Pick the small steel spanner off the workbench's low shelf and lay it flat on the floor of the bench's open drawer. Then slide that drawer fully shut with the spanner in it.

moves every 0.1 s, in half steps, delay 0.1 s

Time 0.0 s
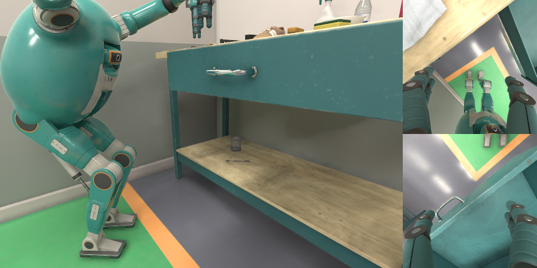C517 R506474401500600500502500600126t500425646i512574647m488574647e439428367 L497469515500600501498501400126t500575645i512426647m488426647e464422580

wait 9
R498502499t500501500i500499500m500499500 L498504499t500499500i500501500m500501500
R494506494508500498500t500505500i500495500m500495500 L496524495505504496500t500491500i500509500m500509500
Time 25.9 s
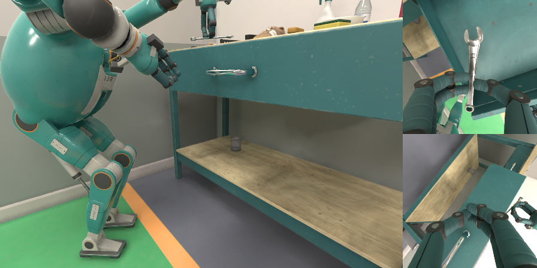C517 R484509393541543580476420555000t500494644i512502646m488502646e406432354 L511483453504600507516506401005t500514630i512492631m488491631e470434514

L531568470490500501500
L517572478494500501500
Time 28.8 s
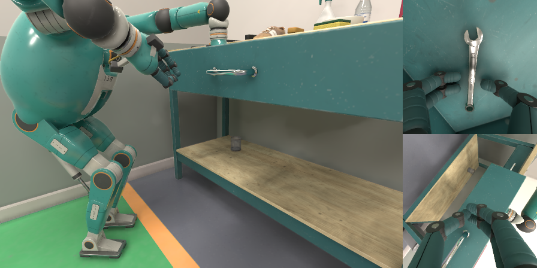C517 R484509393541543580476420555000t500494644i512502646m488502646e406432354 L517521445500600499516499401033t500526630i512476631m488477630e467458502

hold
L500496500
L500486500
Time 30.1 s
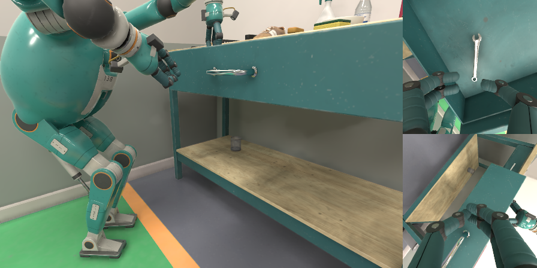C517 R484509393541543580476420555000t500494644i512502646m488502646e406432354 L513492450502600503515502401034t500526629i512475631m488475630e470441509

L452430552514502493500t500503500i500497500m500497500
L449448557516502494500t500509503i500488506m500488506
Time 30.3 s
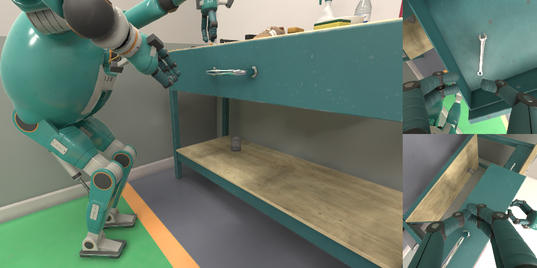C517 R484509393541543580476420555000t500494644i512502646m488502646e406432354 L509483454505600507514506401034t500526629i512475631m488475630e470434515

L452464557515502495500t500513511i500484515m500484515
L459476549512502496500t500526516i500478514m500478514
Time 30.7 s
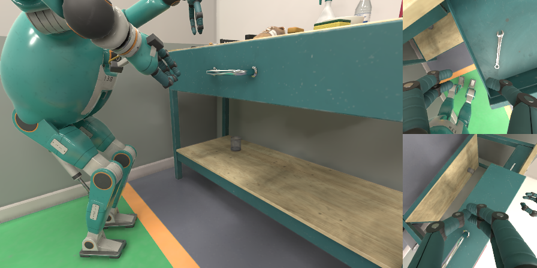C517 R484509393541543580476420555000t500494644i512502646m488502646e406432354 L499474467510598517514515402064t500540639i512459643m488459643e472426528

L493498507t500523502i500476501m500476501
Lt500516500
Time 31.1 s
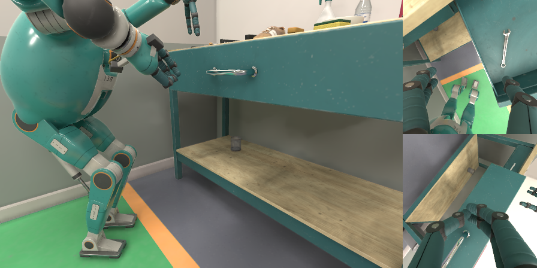C517 R484509393541543580476420555000t500494644i512502646m488502646e406432354 L497473470512597520514518403126t500572646i512429647m488429647e471424530

Lt500502500
hold
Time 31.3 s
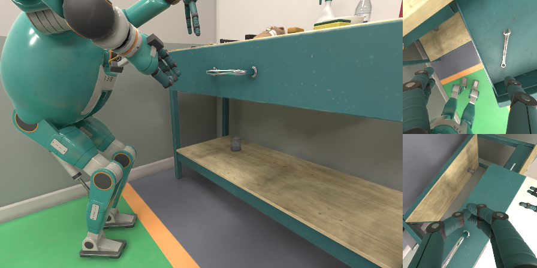C517 R484509393541543580476420555000t500494644i512502646m488502646e406432354 L497473470512597520514518403126t500574646i512426646m488426646e471424530

hold
R497502501504504493500
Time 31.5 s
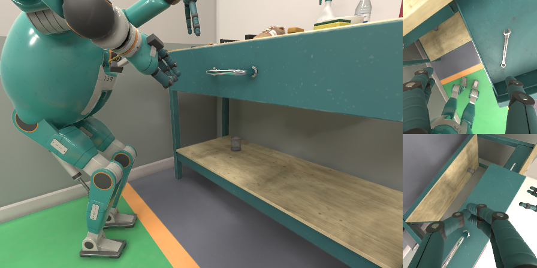C517 R484509393541543580476420555000t500494644i512502646m488502646e406432354 L497473470512597520514518403126t500576646i512426646m488426647e471424530

R493504503507508485500
R492506509509512479500
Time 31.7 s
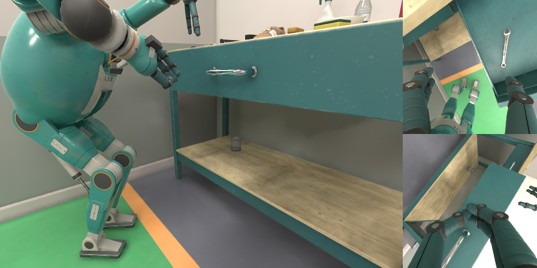C517 R484509393544540580474420554000t500494644i512502646m488502646e405432354 L497473470512597520514518403126t500576646i512426646m488426647e471424530

R491508511509516475500
R489510514511518472500
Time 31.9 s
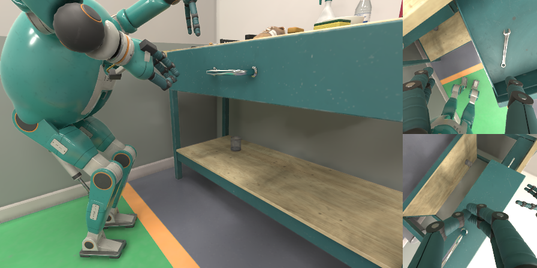C517 R483509394551533579470420553000t500494644i512502646m488502646e405432354 L497473470512597520514518403126t500576646i512426646m488426647e471424530

R492510516511520472500
R510508528510520470500
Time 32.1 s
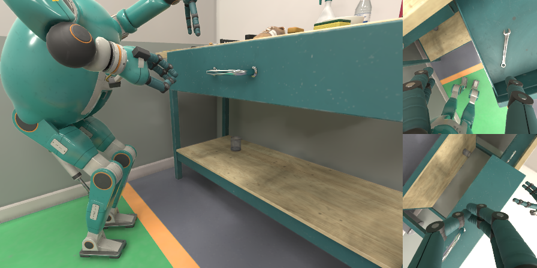C517 R482510395560524576466421551000t500494644i512502646m488502646e404433353 L497473470512597520514518403126t500576646i512426646m488426647e471424530

R530508538508518472500
R544506543506512480500
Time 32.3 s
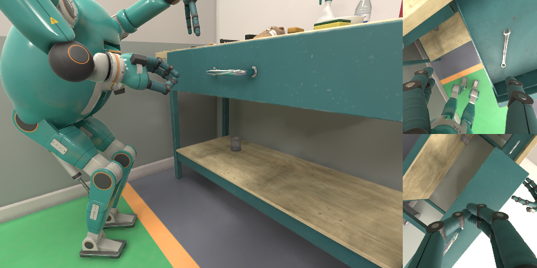C517 R484511399568514572461423551000t500494644i512502646m488502646e405436352 L497473470512597520514518403126t500576646i512426646m488426647e471424530

R549504541503508488500
R546500536500506493500
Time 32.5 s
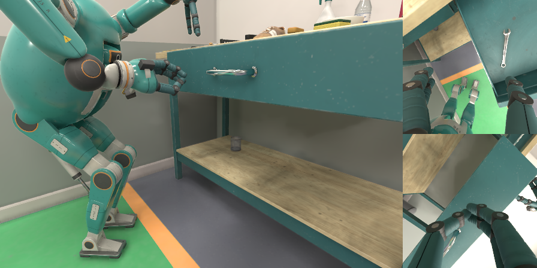C517 R489511403571508570458425551000t500494644i512502646m488502646e407442351 L497473470512597520514518403126t500576646i512426646m488426647e471424530

R538500529500504496500
R534500524500502496500
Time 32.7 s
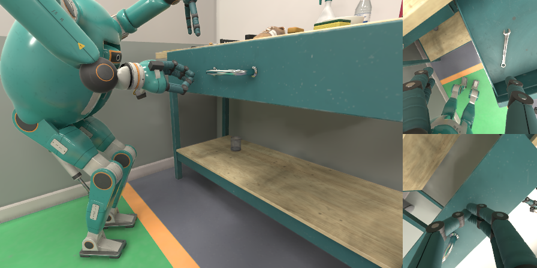C517 R494511407573507568458426552000t500494644i512502646m488502646e409446350 L497473470512597520514518403126t500576646i512426646m488426647e471424530

R534502524499502497500
R541500529499502497500
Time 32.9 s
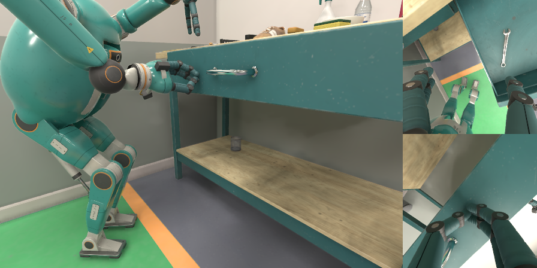C517 R497511409573505568457426552000t500494644i512502646m488502645e410449350 L497473470512597520514518403126t500576646i512426646m488426647e471424530

R553502539499502497500
R567502548499502494500t500506498i500496498m500496499
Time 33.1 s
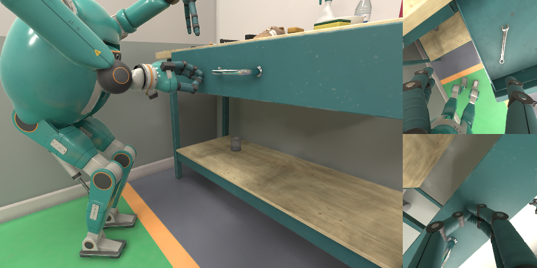C517 R501511412574504567456427553000t500494644i512502646m488502645e412452349 L496473470512597520514518403126t500576646i512426646m488426647e471424530

R574502555499502494500t500516491i500487493m500488494
R581502559499502494500t500526484i500479488m500480489
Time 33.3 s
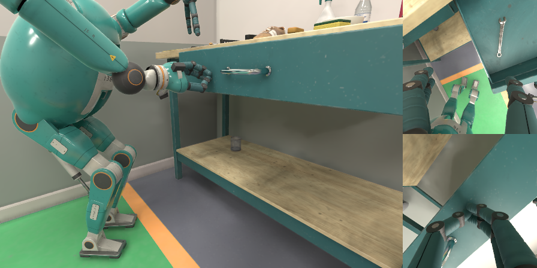C517 R507511417575502566455428553000t500495644i512502646m488502645e415457350 L496473470512597520514518403126t500576646i512426646m488426647e471424530

R583502560499502494500t500525483i500479487m500480488
R584502561497502493500
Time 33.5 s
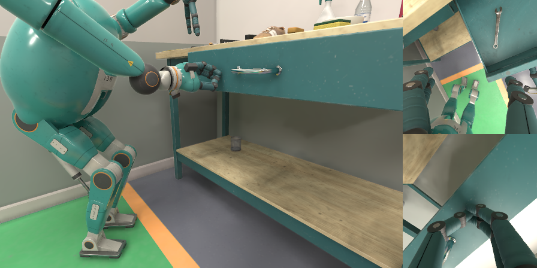C517 R515511423575501566454430554000t500498643i512500645m488500644e419464351 L496473470512597520514518403126t500576646i512426646m488426647e471424530

R586502562496500495500t500522485i500481488m500481490e560560532
R584502561498500496500i500482489e568550539
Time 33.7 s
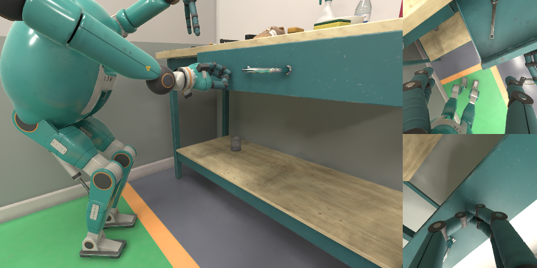C517 R523511429576499565452431555000t500499642i512499644m488500643e425471353 L496473469512597520514518403126t500576646i512426646m488426647e471424530

R584500561498502496500
R581500559496502495500
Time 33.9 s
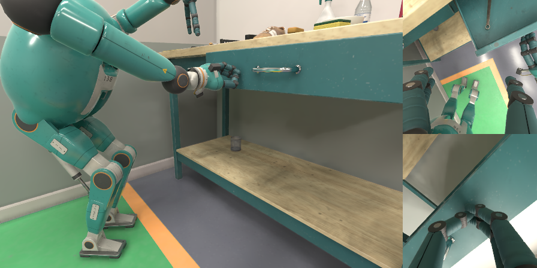C517 R532511435576498565451432555000t500499642i512499644m488499643e431476357 L497473470512597520514518403126t500576646i512426646m488426647e471424530

R577500557497502493500
R571500553497502493500
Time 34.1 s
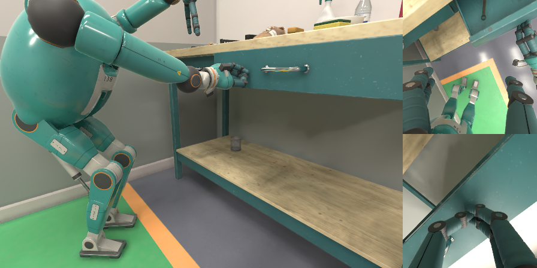C517 R540511441576497565450434556000t500499642i512499644m488498643e438482361 L497473469512597520514518403126t500576646i512426646m488426647e471425530

R568500549498504496500
R563500546498504496500
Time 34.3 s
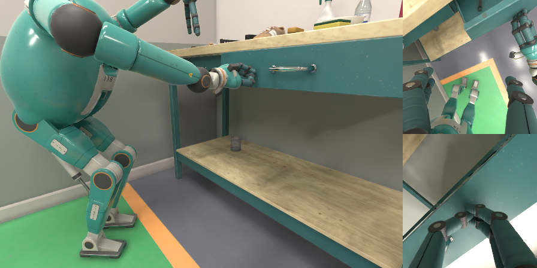C517 R546511446577496564449436557000t500499642i512499644m488498643e443486366 L497473469512597520514518403126t500576646i512426646m488426647e471425530

R560500543498504496500
R557500541496504495500
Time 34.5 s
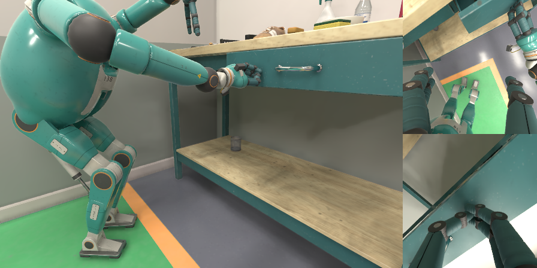C517 R552511450578496563449437558000t500499642i512498644m488498643e448489372 L497473470512597520514518403126t500576646i512426646m488426647e471425530

R554500537498504496500e541508550
R548500533498504496500
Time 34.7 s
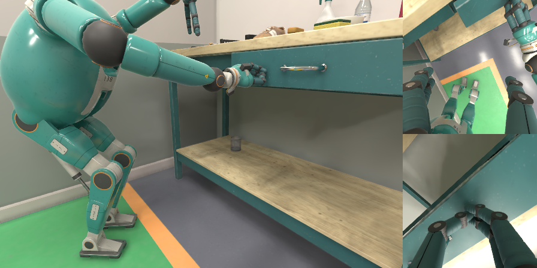C517 R558511455578495562449438560000t500499642i512498644m488498644e452491377 L497473469512597520514518403126t500576646i512426646m488426647e471425530

R545500529498504496500
R540500526498504496500
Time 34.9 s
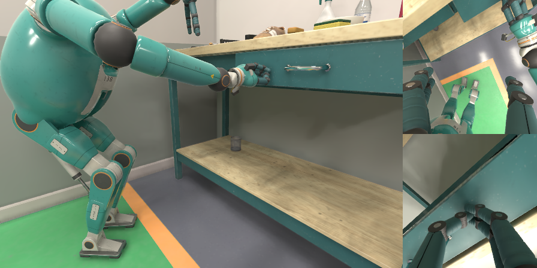C517 R562511458579495561449439561000t500499642i512498643m488498644e455491381 L497473470512597520514518403126t500576646i512426646m488426647e471424530

R537498524
R533498519499502497500
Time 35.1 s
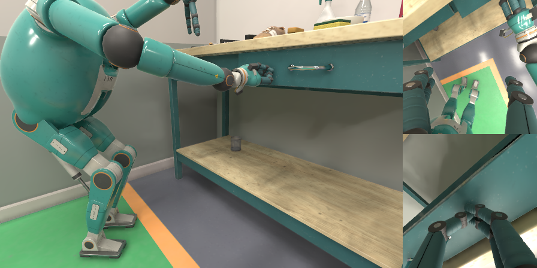C517 R565511460579494560449440562000t500499642i512498643m488498644e458492385 L497473470512597520514518403126t500576646i512426646m488426647e471425530

R530498517500504496500
R525498513
